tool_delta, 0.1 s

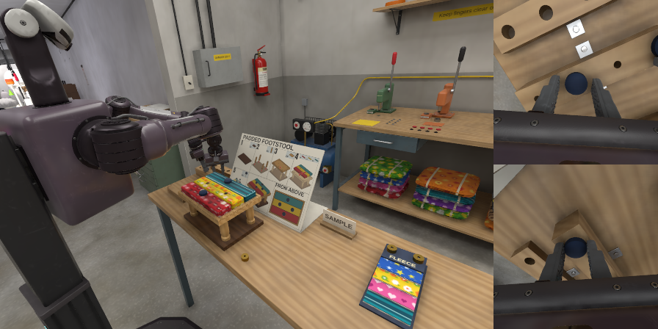R -195 528 1090, -4 98 20, -97 0 -23, 29. L -278 527 1180, 19 98 4, 23 0 -97, 42. Base. Camera 589, -4 41 91, 99 10 0

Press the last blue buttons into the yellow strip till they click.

R500500500500500500485 L500500500500500500476 B500500500
